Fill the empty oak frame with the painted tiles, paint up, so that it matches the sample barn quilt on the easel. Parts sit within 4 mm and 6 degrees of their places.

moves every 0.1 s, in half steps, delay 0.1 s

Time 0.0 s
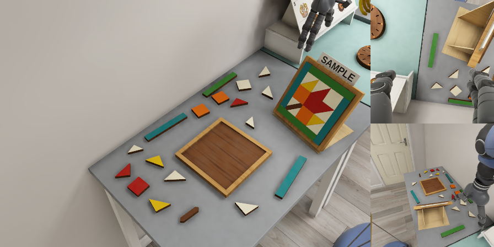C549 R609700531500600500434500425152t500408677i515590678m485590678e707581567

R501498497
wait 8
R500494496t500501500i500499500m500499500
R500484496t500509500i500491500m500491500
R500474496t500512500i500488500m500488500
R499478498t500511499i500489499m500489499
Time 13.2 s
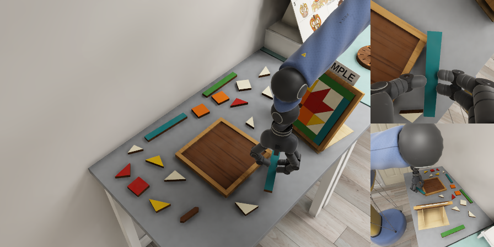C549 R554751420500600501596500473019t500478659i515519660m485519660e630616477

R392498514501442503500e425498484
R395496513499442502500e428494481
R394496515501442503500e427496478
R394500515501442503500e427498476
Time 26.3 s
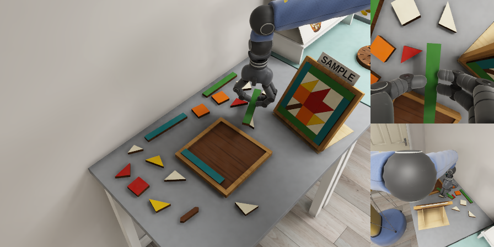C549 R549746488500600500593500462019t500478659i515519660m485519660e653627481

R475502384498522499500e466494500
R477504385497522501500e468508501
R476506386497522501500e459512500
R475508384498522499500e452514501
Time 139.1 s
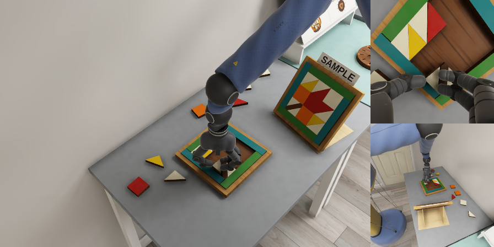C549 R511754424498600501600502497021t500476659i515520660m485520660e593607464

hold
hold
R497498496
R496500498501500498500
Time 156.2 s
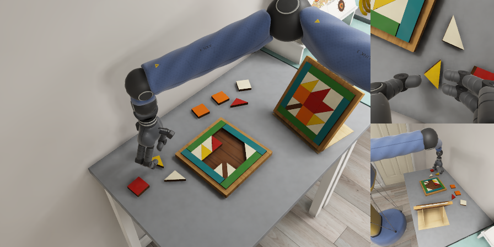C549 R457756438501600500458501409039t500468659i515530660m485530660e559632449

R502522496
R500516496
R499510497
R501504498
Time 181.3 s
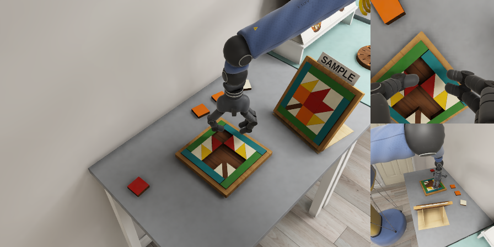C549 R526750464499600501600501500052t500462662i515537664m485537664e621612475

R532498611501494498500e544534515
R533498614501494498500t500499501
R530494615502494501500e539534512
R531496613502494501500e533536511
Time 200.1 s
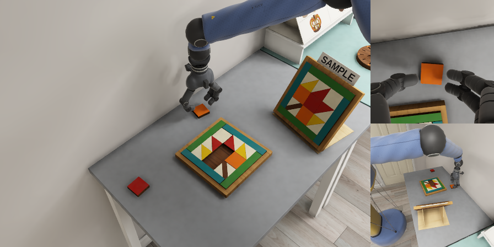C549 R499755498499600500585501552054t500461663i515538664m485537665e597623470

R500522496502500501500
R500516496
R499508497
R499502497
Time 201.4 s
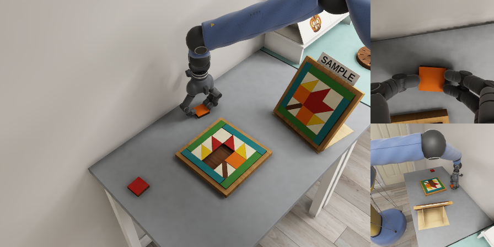C549 R498761498499600501585500552045t500464660i515531660m485532661e596627471

Rt500503499i500499499m500496498
Rt500505497i500498499m500496499
Ri500497499
Rt500503498
hold
Rt500503499i500496499m500496499
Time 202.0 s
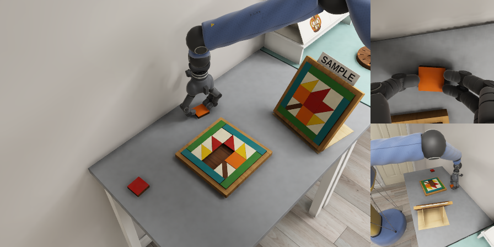C549 R498761498499600501585500552044t500464660i515531660m485531660e596627471

R501496498
R501488498
R501476494
R502466476501498498500
R506460455501496498500
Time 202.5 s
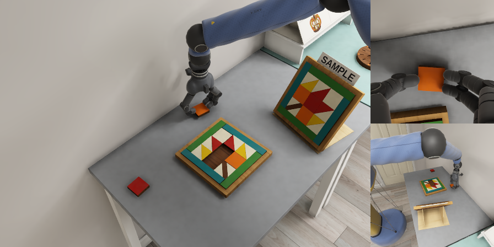C549 R499758497499600501585500552044t500464660i515530660m485530660e597626471

R510458432500494500500
R513460414500492500500
R512474399500490500500
R513492389498490499500
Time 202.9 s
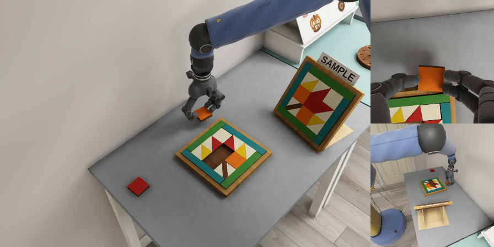C549 R501750482499600502582500557044t500464660i515530660m485530660e601619471

R515498385498490499500
R514498387498488499500e491494495
R515500385498488499500e486490492
R515502385498490499500e485498494
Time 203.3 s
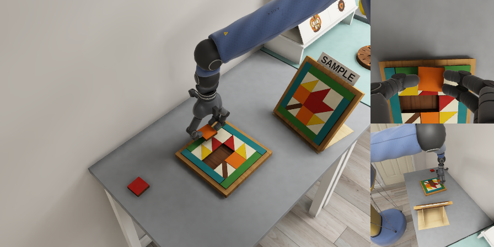C549 R504750457499600502577500563044t500464660i515530660m485530660e602616471

R514510400498490499500
R511516417496492498500
R508514440498494499500
R505510457
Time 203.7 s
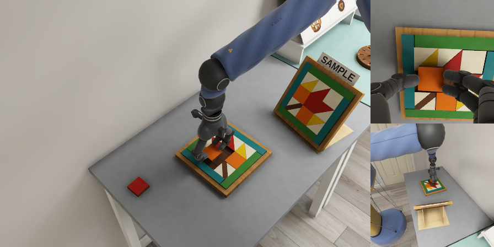C549 R507753437499600501573500568044t500464660i515530660m485530660e599616469

R504504477498498499500
hold
hold
R501498498
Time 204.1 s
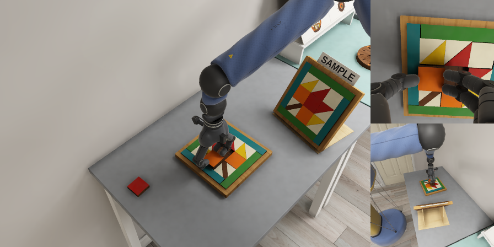C549 R508754433500600501572500569044t500464660i515530660m485530660e597617469

R502500496499500502500
R503504495
R502508496
R499510497
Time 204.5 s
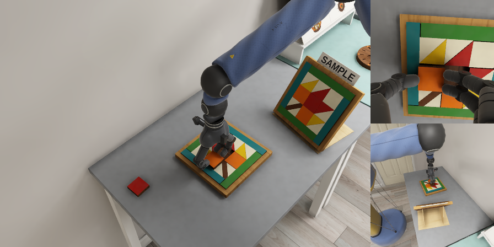C549 R508755433499600500572501569044t500464660i515530660m485530660e598618470

R499508497
R500504496
R498500495
hold
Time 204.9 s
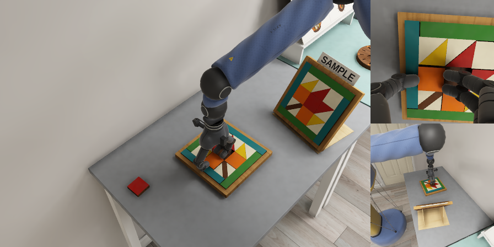C549 R508757433499600500572501569044t500464660i515530660m485530660e597619470

hold
Rt500502499
Rt500501500i500499500m500499500
Rt500499501i500501500m500501500
Rt500498503i500502500m500502500
Ri500503500m500503500
Rt500499501
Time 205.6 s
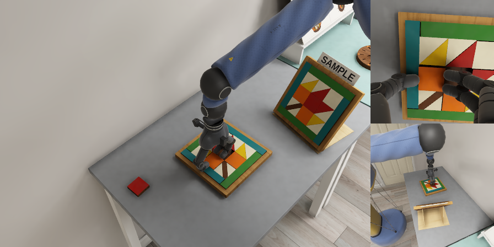C549 R508757433499600500572501569045t500463661i515531660m485531660e597619470

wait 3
Rt500498501
R501498498
Rt500498500
Rt500499499
Rt500500498
Rt500500498
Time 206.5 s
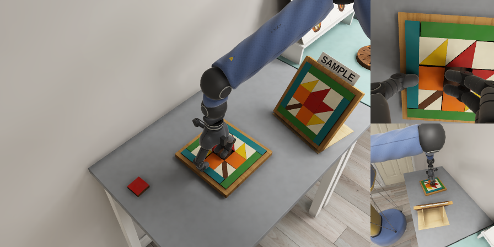C549 R508757433499600500572501569049t500462661i515533660m485534660e597619470

R499494497t500498503i500504504m500504504
R499486497t500499503
R497476496
R480466491
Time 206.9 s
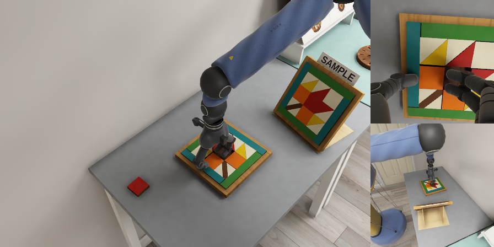C549 R508755433499600500572501569054t500461663i515537664m485537664e597619470

R459464484500498500500
R432474474
R414490469501496498500e420500463
R398498465e405506452
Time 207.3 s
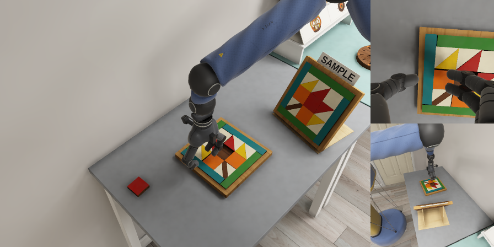C549 R497750429499600500571501570054t500461663i515538664m485538664e591616466

R390498463502496501500e404512447
R389498462e406516443
R389496462502498501500
R388500459502496501500
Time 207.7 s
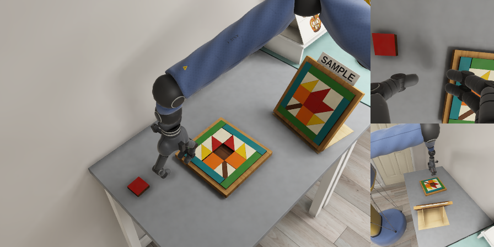C549 R473750422500600500569500572054t500461663i515538664m485538664e570617454

R390504460
R403512465502498501500
R420516472
R441514479501498503500
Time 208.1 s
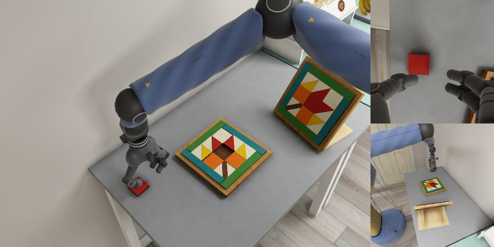C549 R450752414501600500568499573054t500461663i515538664m485538664e550622439

R462508486
R483504493
hold
hold
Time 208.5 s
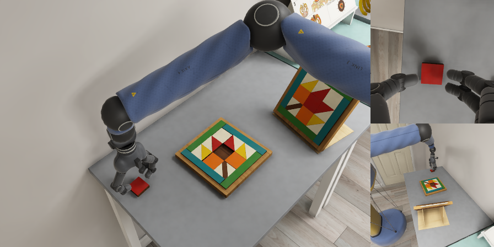C549 R443754411500600500567500574054t500461663i515538664m485538664e543626432

hold
R499498497
R499504497
R502514496
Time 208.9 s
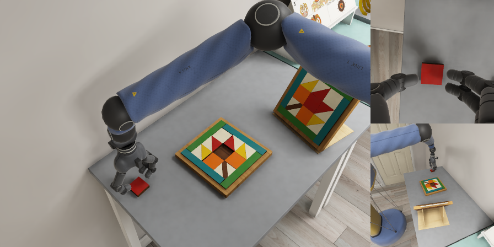C549 R443754411500600501567500574054t500461663i515538664m485538664e543626432

R502522496
R501522498
R501518498
R502514496
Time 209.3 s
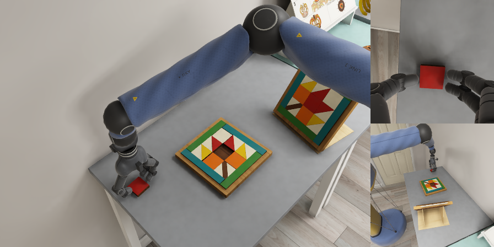C549 R443759412500600500567500574054t500461663i515538664m485538664e542629432

R502508496
hold
hold
R499500497
R499500497499500502500
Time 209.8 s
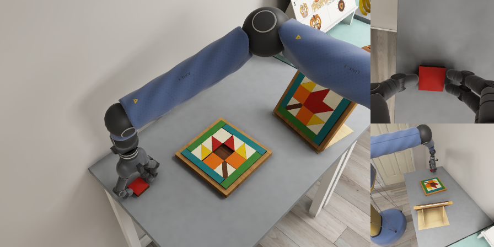C549 R443761411500600501567500574054t500461663i515538664m485538664e542630432

hold
R501498498
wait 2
Rt500503497i500496496m500495496
Rt500505496i500495496
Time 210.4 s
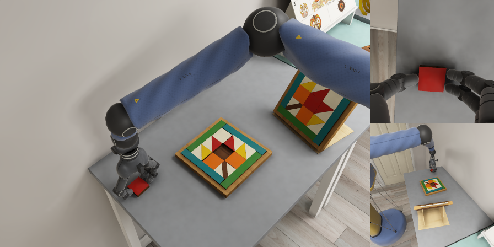C549 R443761411499600500567501574054t500461663i515538664m485538664e543631433

Rm500495496
Rt500498502i500501500m500496499
Rt500498503i500501500m500501500
Rt500501502i500499500m500500501
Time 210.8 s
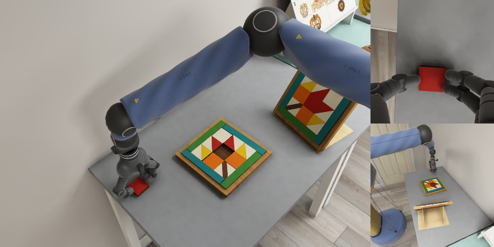C549 R443761411499600500567501574046t500465660i515534661m485533660e543630433

hold
Rt500504497i500496498m500498499
Rt500503497m500497498
Rt500503497
Rt500502498i500498500m500497499
R499498497
R499490497m500498500
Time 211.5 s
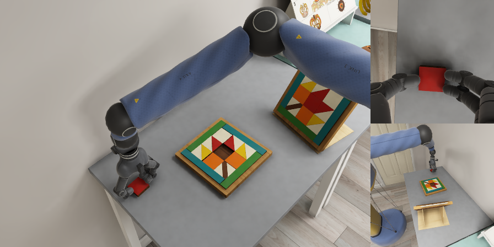C549 R443761411499600500567501574045t500465660i515532659m485532659e543630433

R504478497
R520468504
R541462516500502500500t500503499i500497499m500497499
R563458526
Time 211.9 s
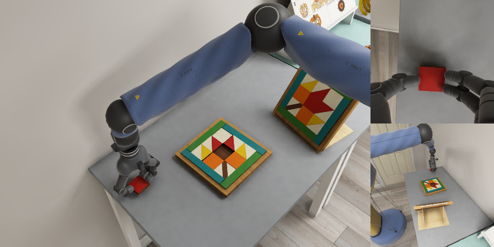C549 R445757412499600500567501574045t500465659i515532660m485532660e545628435

R581460531501502498500
R594474536e571472557
R603490541e580482562
R609498542499502497500e584490562
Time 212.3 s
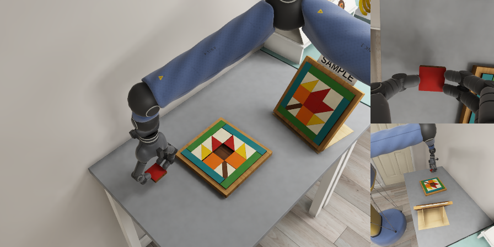C549 R462750419499600501568500573045t500465659i515532660m485532660e559620447

R608498541e584488555
R608498541499504497500
R608498541
R608498541
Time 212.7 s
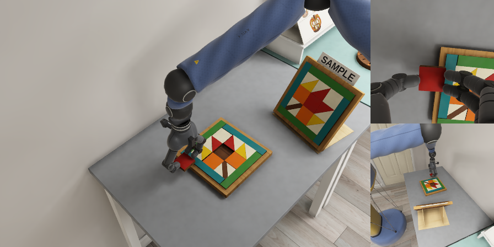C549 R486750429499600501570500572045t500465659i515532660m485532660e579616460

R603500541
R590508536499502497500
R578516529e565508527
R556516519501502498500e545506518
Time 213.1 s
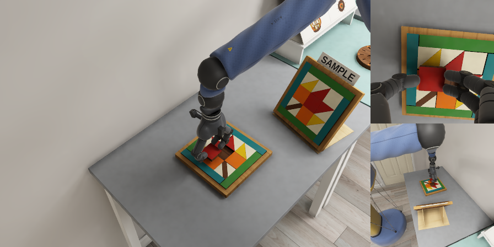C549 R508751439499600501570500571045t500465659i515532660m485532660e600616470

R536510513e530506512
R518502505
hold
hold
